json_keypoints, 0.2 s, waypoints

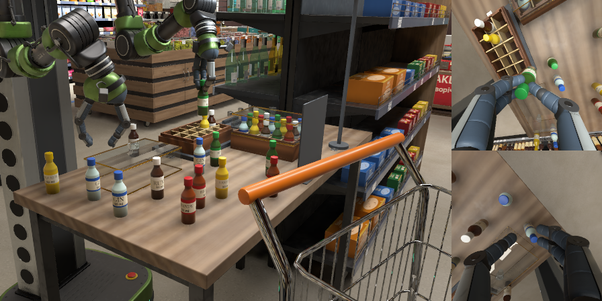R 422 -323 1004, -12 -10 -99, -76 -63 15, 32, tips 0 -25 146, 12 24 147, -12 24 147. L 497 65 1073, -12 11 -99, 75 -64 -17, 5, tips 0 10 144, 12 -12 146, -12 -13 146. Base. Camera 1004 -1033 1283, -35 88 -32, 93 37 3
{"right": {"points": [436.2, -310.8, 1122.5, 441.9, -306.7, 999.9, 402.5, -339.4, 1007.9], "thumb": [0.0, -25.1, 145.8], "index": [11.5, 23.9, 146.6], "middle": [-11.5, 23.9, 146.6]}, "left": {"points": [512.1, 51.5, 1190.9, 506.6, 56.9, 1070.5, 488.0, 72.9, 1074.6], "thumb": [0.0, 9.8, 144.2], "index": [11.5, -11.6, 146.2], "middle": [-11.5, -12.7, 146.3]}, "base": [0.0, 0.0, 0.000]}

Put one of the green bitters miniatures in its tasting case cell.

{"right": {"points": [436.2, -310.7, 1122.4, 442.2, -306.6, 999.8, 402.3, -339.7, 1008.0], "thumb": [0.0, -25.3, 145.8], "index": [11.5, 24.5, 146.5], "middle": [-11.5, 24.5, 146.5]}, "left": {"points": [452.6, 67.2, 1173.1, 444.0, 74.6, 1053.2, 429.1, 87.5, 1056.8], "thumb": [0.0, -3.3, 138.3], "index": [11.5, 1.4, 141.2], "middle": [-11.5, 0.8, 140.3]}, "base": [0.0, 0.1, 0.000]}
